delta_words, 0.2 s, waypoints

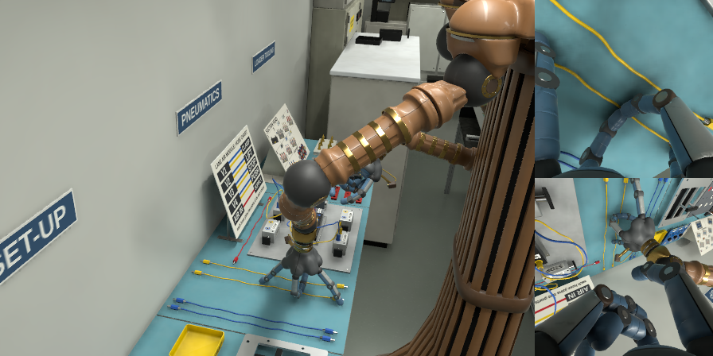R 258 782 1462, -64 67 -38, -57 -75 -34, 0, tips 0 29 136, 30 0 179, 0 -24 90, -30 0 179. L 133 1070 1311, 0 100 0, 38 0 93, 0, tips 0 7 164, 135 0 167, 0 -7 163, -136 0 165. Base. Camera 1071, 1 44 90, 100 -2 0

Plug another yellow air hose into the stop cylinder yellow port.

R right 0t500508482i500500500m500501512r501500500 L right 1 up 12 near 1 tipaway 0t500478479i495500503m500531468r508500505 B500500500
